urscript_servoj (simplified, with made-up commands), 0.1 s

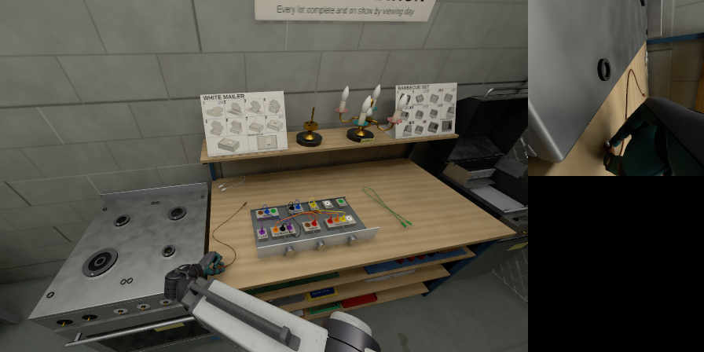R joints -49 72 30 -54 -83 50, 469 237 15, -4 -68 -73, 100 -5 0, 0, tips 14 39 123, 16 64 122, 7 33 72, -8 28 65, -17 30 57. Torso joints 692. Base. Camera 37 152 825, 77 -18 -61, -23 -97 0
servoj([-0.8576, 1.2521, 0.030, -0.9486, -1.4429, 0.8739])
rq_move(255)
set_thumb([0.014, 0.039, 0.123])
set_index([0.016, 0.064, 0.122])
set_middle([0.007, 0.033, 0.072])
set_ring([-0.008, 0.028, 0.065])
set_little([-0.017, 0.030, 0.057])
set_torso([0.692])
set_base([0.000, 0.000, 0.0000])

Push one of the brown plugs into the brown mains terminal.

set_thumb([0.014, 0.034, 0.123])
set_index([0.015, 0.069, 0.123])
set_middle([0.007, 0.033, 0.073])
set_little([-0.017, 0.030, 0.058])
set_base([0.000, 0.000, 0.0001])
